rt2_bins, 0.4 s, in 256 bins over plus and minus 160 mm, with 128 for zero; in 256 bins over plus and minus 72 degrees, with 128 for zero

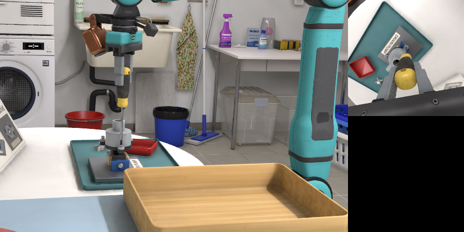R 598 7 977, 0 0 -100, 63 78 0, 31. Camera 874 1430 1217, -27 -94 -22, -96 27 5

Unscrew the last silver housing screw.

0 128 129 128 128 128 211 202
